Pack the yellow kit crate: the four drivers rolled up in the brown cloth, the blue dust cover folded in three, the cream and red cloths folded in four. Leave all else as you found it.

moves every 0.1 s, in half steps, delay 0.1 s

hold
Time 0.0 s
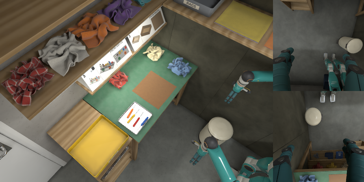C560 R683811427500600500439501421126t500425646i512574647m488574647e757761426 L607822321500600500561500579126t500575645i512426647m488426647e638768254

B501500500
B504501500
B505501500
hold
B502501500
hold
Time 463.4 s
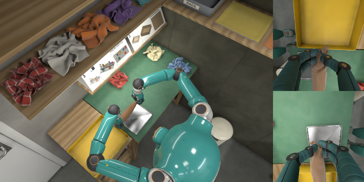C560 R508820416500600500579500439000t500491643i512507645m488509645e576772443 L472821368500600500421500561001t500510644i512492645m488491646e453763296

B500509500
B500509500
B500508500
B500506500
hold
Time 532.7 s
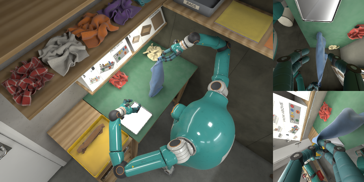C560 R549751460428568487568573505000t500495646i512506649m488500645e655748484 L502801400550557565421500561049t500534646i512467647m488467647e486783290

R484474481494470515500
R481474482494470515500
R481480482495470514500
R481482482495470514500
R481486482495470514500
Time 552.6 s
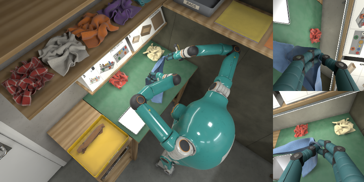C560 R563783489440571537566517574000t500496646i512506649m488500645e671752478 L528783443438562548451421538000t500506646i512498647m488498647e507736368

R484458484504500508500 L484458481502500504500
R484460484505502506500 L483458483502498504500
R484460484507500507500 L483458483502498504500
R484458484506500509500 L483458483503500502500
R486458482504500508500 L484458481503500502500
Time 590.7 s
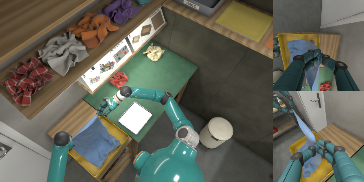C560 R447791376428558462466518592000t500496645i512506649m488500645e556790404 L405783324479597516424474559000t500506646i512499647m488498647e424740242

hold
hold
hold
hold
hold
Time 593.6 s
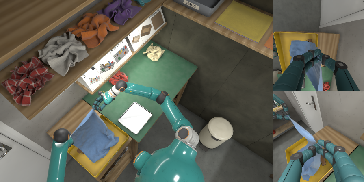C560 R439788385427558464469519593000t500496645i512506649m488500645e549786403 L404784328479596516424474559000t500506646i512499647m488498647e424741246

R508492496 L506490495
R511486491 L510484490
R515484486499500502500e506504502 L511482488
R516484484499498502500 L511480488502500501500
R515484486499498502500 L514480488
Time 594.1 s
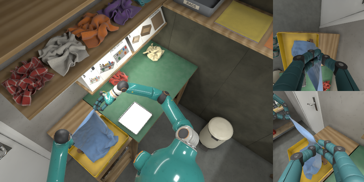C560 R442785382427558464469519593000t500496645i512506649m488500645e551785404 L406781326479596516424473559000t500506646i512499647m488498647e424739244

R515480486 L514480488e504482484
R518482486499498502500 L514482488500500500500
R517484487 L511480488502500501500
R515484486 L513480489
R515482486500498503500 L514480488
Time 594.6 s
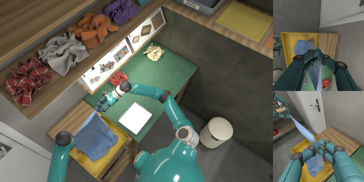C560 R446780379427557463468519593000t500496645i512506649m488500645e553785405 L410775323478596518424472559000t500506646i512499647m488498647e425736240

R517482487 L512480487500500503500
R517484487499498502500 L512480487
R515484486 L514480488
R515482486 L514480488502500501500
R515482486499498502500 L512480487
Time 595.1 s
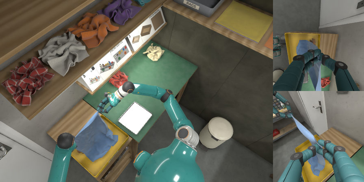C560 R451776375426555462466519592000t500496645i512506649m488500645e556784406 L413770319476595518425470558000t500506646i512499647m488498647e426733237

R516482484 L514482488
R517482487499498502500 L513482489502500501500
R517482487 L514480488
R517484487499498502500 L515480486500500503500
R516482484 L514480488
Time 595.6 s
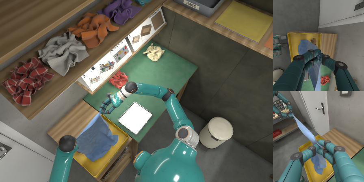C560 R455771371426554460465519592000t500496645i512506649m488500645e558782407 L417764316475595520425468558000t500506646i512499647m488498647e427731234

R517482487499498502500 L514482488502500501500
R517482487499496504500 L514482488
R517484487 L515482486502500501500
R517484487499498502500 L515482486500500503500
R517482487498496503500 L515480486
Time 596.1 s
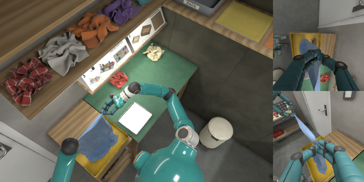C560 R459766367426552458462519591000t500496645i512506649m488500645e560781408 L421759313473594521426466558000t500506646i512499647m488498647e428729230

R517482487498496503500 L517482487502500501500
R517484487498496503500 L517482487
R515482489498496503500 L515480486500500503500
R515482489498496503500 L515482486500500503500
R517482487498496503500 L515482486502498501500
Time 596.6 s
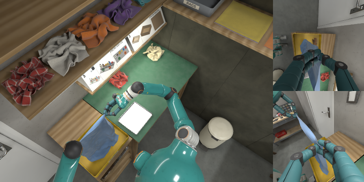C560 R464761364426549455459519589000t500496645i512506649m488500645e562780408 L425754309471593522426464557000t500506646i512499647m488498647e429726228

R517484487498496503500 L515482486502498501500
R515484489498496506500 L517482487502500504500
R518486488498494506500 L517484487
R518486488498494503500 L518486486502500501500
R518486488498496503500 L519486484502500501500
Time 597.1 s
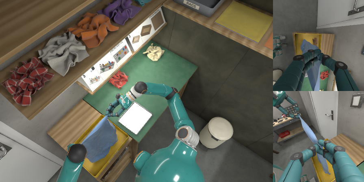C560 R468757360426545451454519587000t500496645i512506649m488500645e563780408 L429749305469592524427461556000t500506646i512499647m488498647e431724225

R518486486 L517486483
R519488487499498502500 L519488484500500503500
R519488487 L519488484
R519490487 L518488486
R519490487 L519488484
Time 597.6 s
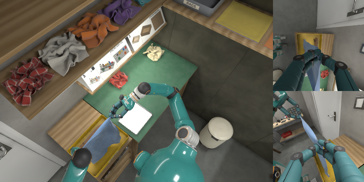C560 R473754356426543449452519586000t500496645i512506649m488500645e565780409 L435746301468591525428459556000t500506646i512499647m488498647e432722222

R519490487 L520490482
R519490487 L520492482502500501500
R518492486 L521494485
R515496489 L517496487
R510498493 L511498491
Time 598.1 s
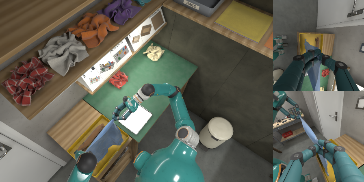C560 R478751352426543449452519586000t500496645i512506649m488500645e567778410 L440744297467591525428459555000t500506646i512499647m488498647e434721219

R505498496
R503498500 L501498498
hold
hold
hold
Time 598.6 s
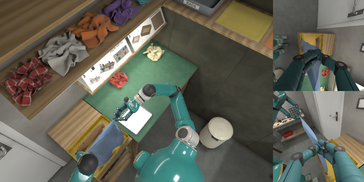C560 R479751351426543449452519586000t500496645i512506649m488500645e568777410 L441743296467591525428459555000t500506646i512499647m488498647e434721219

hold
hold
hold
hold
hold
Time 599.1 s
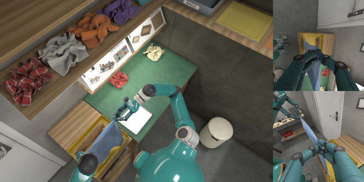C560 R479751351426543449452519586000t500496645i512506649m488500645e568777410 L441743296467591525428459556000t500506646i512499647m488498647e434721219

hold
hold
hold
hold
hold
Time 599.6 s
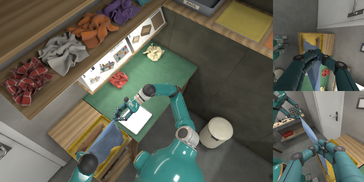C560 R479751351426543449452519586000t500496645i512506649m488500645e568777410 L441743296467591525428459556000t500506646i512499647m488498647e434721219

hold
hold
hold
hold
hold
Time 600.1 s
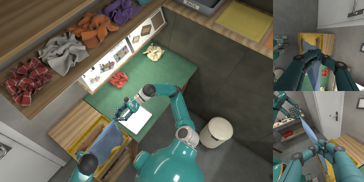C560 R479751351426543449452519586000t500496645i512506649m488500645e568777410 L441743296467591525428459556000t500506646i512499647m488498647e434721219

hold
hold
hold
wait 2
R502506501 L504506498
R503512500 L507514497502500501500e503500490
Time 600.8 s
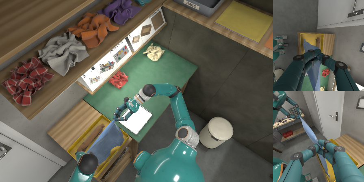C560 R479751351426543449452519586000t500496645i512506649m488500645e568777410 L441743296467591525428459556000t500506646i512499647m488498647e434721219

R503520500 L507524497e503502485
R500526503 L507528497
R490524510 L502524501
R478520516 L495520506
R473512520 L490514510
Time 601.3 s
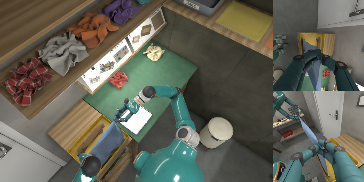C560 R479756352426543449452519586000t500496645i512506649m488500645e570781409 L443749296467591526428458555000t500506646i512499647m488498647e434722217

R473512520 L489512509
R474514519 L486512509
R476514520 L483512513
R476514520 L478514516
R476516520 L476516520
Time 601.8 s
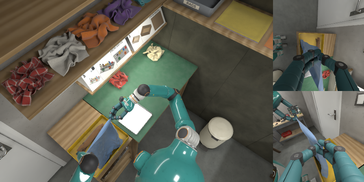C560 R472760357426543448452519585000t500496645i512506649m488500645e567784408 L439753299467591526428458555000t500506646i512499647m488498647e433723218

R476516520 L476516520
R477516518 L474516519
R481516516 L474514519498500499500
R482514514 L474514519
R482514514 L474514519498500499500
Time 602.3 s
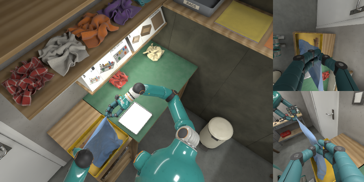C560 R465764362426543448452519585000t500496645i512506649m488500645e564786407 L433757304468591525428459556000t500506646i512499647m488498647e431726221

R481514516 L474514519
R484516516501502498500 L474514519498500499500
R484516516 L476516520
R482516514500502497500 L476516520500500497500
R483516513501504496500 L476518517
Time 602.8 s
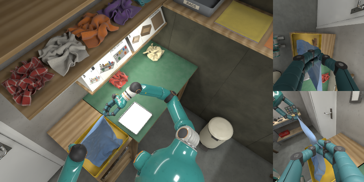C560 R461769366426544449453519586000t500496645i512506649m488500645e562788406 L426761309469592524427461556000t500506646i512499647m488498647e429729226

R483518513504504495500 L476518517498500499500
R483518513504504495500 L476518517498500499500
R485518514504504495500 L477518518
R485520514504504495500 L477518518500500497500
R485520511504504495500 L477520518
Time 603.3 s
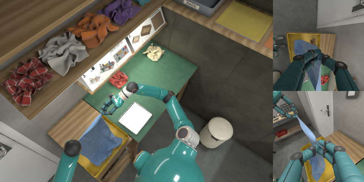C560 R456773370426548453456520588000t500496645i512506649m488500645e560787406 L419766314471593523427463557000t500506646i512499647m488498647e427732230

R485520511504504495500 L478522516498500499500
R485522511502504494500 L478522516497500498500e498504513
R487524511501504496500 L478522516
R487524511502504497500 L479522515498500496500
R489526509504504495500 L481526513496500495500
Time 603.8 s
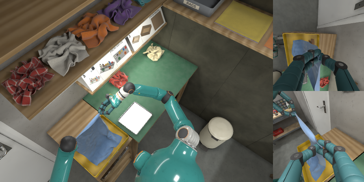C560 R452779373427553456460519590000t500496645i512506649m488500645e558787405 L413772319473594521426466558000t500506646i512499647m488498647e426734234

R489524509504504495500 L482526514496500495500
R489526509502506497500 L482526514498500496500
R490528507501506496500e494514495 L482528514498500496500
R491528509501504496500 L483528513495500496500
R494522505502504497500 L487522508497500498500
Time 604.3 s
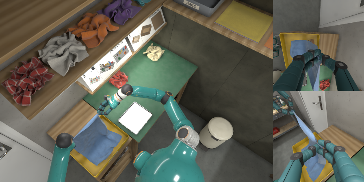C560 R449787376428557461465519592000t500496645i512506649m488500645e556789404 L408779323478596518424471559000t500506646i512499647m488498647e425738239

R495514504 L493514507498500499500
R499508502501502498500
R500504500
hold
hold
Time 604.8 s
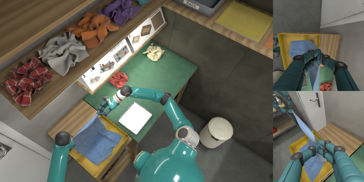C560 R448790377428559463467519593000t500496645i512506649m488500645e556790404 L406783324479596516424474559000t500506646i512499647m488498647e424739242

hold
hold
hold
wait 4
R503504502 L502506501500500497500
R508508503501498498500 L506512502496500495500
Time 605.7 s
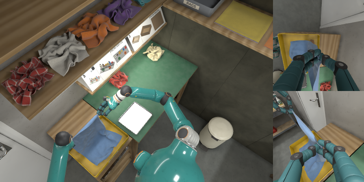C560 R448790377428559463467519593000t500496645i512506649m488500645e556790404 L406783324479596516424473559000t500506646i512499647m488498647e424739241

R512512501501498496500 L512518501495500494500
R514516498501500496500 L514522498496500495500
R513520492504500495500 L516524492498500496500
R513522489504498495500 L515524489
R515520489502500494500 L515522489
